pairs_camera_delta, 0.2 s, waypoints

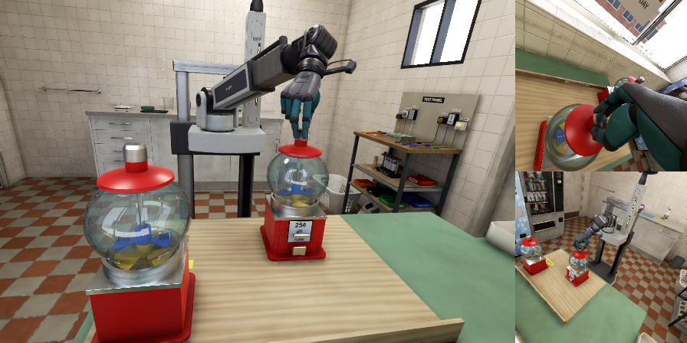R 106 -93 581, -5 95 31, -45 26 -85, 22, tips 13 29 121, 25 65 123, 5 67 123, -8 29 71, -16 30 61. Base. Camera 401, 6 -95 -32

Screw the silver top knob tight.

position x=+0 y=+1 z=+1 rotation rx=-1.4 ry=+32.2 rz=+11.2 grip=-14 thumb thumb_x=+7 thumb_y=+32 thumb_z=-15 index index_x=-4 index_y=-20 index_z=-6 middle middle_x=+0 middle_y=-17 middle_z=-7 ring ring_x=+0 ring_y=-1 ring_z=-6 little little_x=+0 little_y=+0 little_z=-4 | base forward=+0 left=+1 turn_left=+0.0
